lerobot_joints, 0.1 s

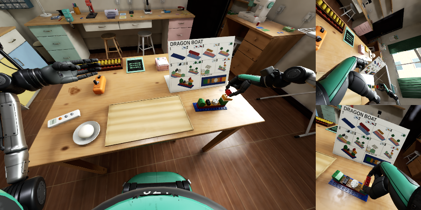R joints 68 86 -73 98 104 -38 5, 515 -389 122, -1 34 -94, 100 7 1, 13, tips 15 29 124, 15 68 125, 6 45 63, -10 42 56, -22 42 51. L joints 17 27 21 107 97 -76 59, 497 239 299, 0 -99 13, -93 5 37, 96, tips 15 12 123, 21 -106 124, 4 -106 125, -13 -107 122, -28 -104 102. Torso joints 230. Base. Head -2 44. Camera 141 -3 513, 61 -2 -79, -3 -100 0
{"right_j1.pos": 68.4, "right_j2.pos": 86.4, "right_j3.pos": -73.1, "right_j4.pos": 97.9, "right_j5.pos": 103.7, "right_j6.pos": -38.4, "right_j7.pos": 4.5, "right_grip.pos": 14, "right_thumb_x.pos": 14.9, "right_thumb_y.pos": 28.7, "right_thumb_z.pos": 123.8, "right_index_x.pos": 14.6, "right_index_y.pos": 68.4, "right_index_z.pos": 124.6, "right_middle_x.pos": 6.2, "right_middle_y.pos": 45.1, "right_middle_z.pos": 63.0, "right_ring_x.pos": -10.1, "right_ring_y.pos": 42.2, "right_ring_z.pos": 56.2, "right_little_x.pos": -21.8, "right_little_y.pos": 41.7, "right_little_z.pos": 51.0, "left_j1.pos": 17.1, "left_j2.pos": 27.0, "left_j3.pos": 21.4, "left_j4.pos": 107.4, "left_j5.pos": 97.4, "left_j6.pos": -76.1, "left_j7.pos": 59.5, "left_grip.pos": 100, "left_thumb_x.pos": 15.0, "left_thumb_y.pos": 12.0, "left_thumb_z.pos": 123.1, "left_index_x.pos": 21.1, "left_index_y.pos": -105.6, "left_index_z.pos": 124.2, "left_middle_x.pos": 4.0, "left_middle_y.pos": -106.2, "left_middle_z.pos": 125.3, "left_ring_x.pos": -12.6, "left_ring_y.pos": -106.9, "left_ring_z.pos": 121.5, "left_little_x.pos": -28.1, "left_little_y.pos": -104.4, "left_little_z.pos": 102.2, "t1.pos": 229.9, "forward.pos": 0.0, "left.pos": 0.0, "turn_left.pos": 0.0, "pan.pos": -1.9, "tilt.pos": 44.4}

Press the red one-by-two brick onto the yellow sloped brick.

{"right_j1.pos": 68.1, "right_j2.pos": 86.3, "right_j3.pos": -73.2, "right_j4.pos": 97.7, "right_j5.pos": 103.5, "right_j6.pos": -38.0, "right_j7.pos": 4.3, "right_grip.pos": 0, "right_thumb_x.pos": 18.5, "right_thumb_y.pos": 63.9, "right_thumb_z.pos": 108.6, "right_index_x.pos": 21.4, "right_index_y.pos": 33.2, "right_index_z.pos": 109.0, "right_middle_x.pos": 6.2, "right_middle_y.pos": 44.4, "right_middle_z.pos": 62.9, "right_ring_x.pos": -10.5, "right_ring_y.pos": 41.7, "right_ring_z.pos": 56.6, "right_little_x.pos": -21.4, "right_little_y.pos": 41.7, "right_little_z.pos": 51.0, "left_j1.pos": 17.1, "left_j2.pos": 27.0, "left_j3.pos": 21.4, "left_j4.pos": 107.4, "left_j5.pos": 97.4, "left_j6.pos": -76.1, "left_j7.pos": 59.5, "left_grip.pos": 100, "left_thumb_x.pos": 15.0, "left_thumb_y.pos": 12.0, "left_thumb_z.pos": 123.1, "left_index_x.pos": 21.1, "left_index_y.pos": -105.6, "left_index_z.pos": 124.2, "left_middle_x.pos": 4.0, "left_middle_y.pos": -106.2, "left_middle_z.pos": 125.3, "left_ring_x.pos": -12.6, "left_ring_y.pos": -106.9, "left_ring_z.pos": 121.5, "left_little_x.pos": -28.1, "left_little_y.pos": -104.4, "left_little_z.pos": 102.2, "t1.pos": 229.9, "forward.pos": 0.0, "left.pos": 0.0, "turn_left.pos": 0.0, "pan.pos": -1.9, "tilt.pos": 44.4}
